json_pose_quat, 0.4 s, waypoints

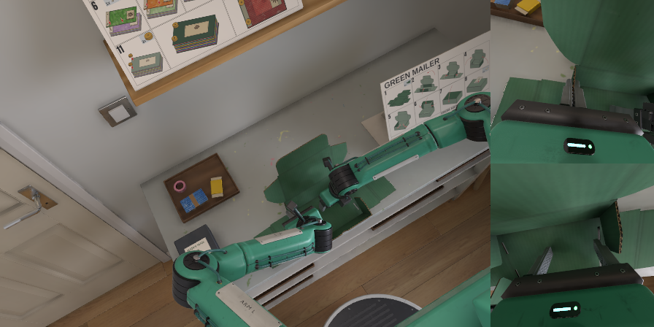R 538 -65 24, 13 0 -99, 4 -100 0, 84. L 564 86 53, 71 2 -71, 3 -100 0, 2. Base. Camera 182 282 1186, 48 -12 -87, -47 -87 -14
{"right": {"position": [0.538, -0.065, 0.024], "rotation": [0.001, -0.998, -0.022, -0.065], "gripper": 0.084}, "left": {"position": [0.564, 0.086, 0.053], "rotation": [0.006, -0.924, -0.016, -0.382], "gripper": 0.002}, "base": [0.000, 0.000, 0.000]}

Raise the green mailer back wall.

{"right": {"position": [0.526, -0.067, 0.066], "rotation": [0.003, -0.989, -0.135, -0.058], "gripper": 0.081}, "left": {"position": [0.561, 0.085, 0.046], "rotation": [0.006, -0.928, -0.014, -0.372], "gripper": 0.000}}
